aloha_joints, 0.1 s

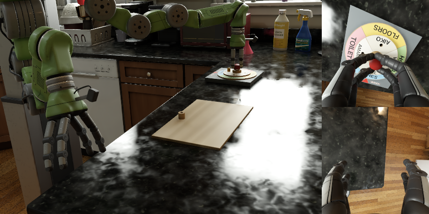R joints 35 -23 77 81 121 147 170, 432 -443 117, 30 -22 -93, 5 -97 24, 126, tips 18 -74 147, 18 74 147, -18 74 147, -18 -74 147. L joints 44 57 31 8 140 118 -161, 526 627 68, 0 0 -100, 22 -97 0, 0, tips 20 5 143, 18 -9 145, -18 -8 144, -18 11 145. Torso joints 717. Base. Camera 917 -981 483, -42 84 -35, 90 43 -5
[0.768, 0.999, 0.536, 0.133, 2.449, 2.057, -2.807, 0.00, 0.020, 0.005, 0.143, 0.018, -0.009, 0.145, -0.018, -0.008, 0.144, -0.018, 0.011, 0.145, 0.614, -0.407, 1.338, 1.412, 2.104, 2.566, 2.971, 1.00, 0.018, -0.074, 0.147, 0.018, 0.074, 0.147, -0.018, 0.074, 0.147, -0.018, -0.074, 0.147, 0.717, 0.000, 0.000, 0.000]

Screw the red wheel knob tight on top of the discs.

[0.767, 0.998, 0.538, 0.135, 2.450, 2.057, -2.801, 0.00, 0.019, -0.004, 0.138, 0.018, 0.012, 0.134, -0.018, 0.012, 0.133, -0.018, -0.012, 0.133, 0.614, -0.406, 1.338, 1.412, 2.105, 2.566, 2.971, 1.00, 0.018, -0.074, 0.147, 0.018, 0.074, 0.147, -0.018, 0.074, 0.147, -0.018, -0.074, 0.147, 0.717, 0.000, 0.000, 0.000]
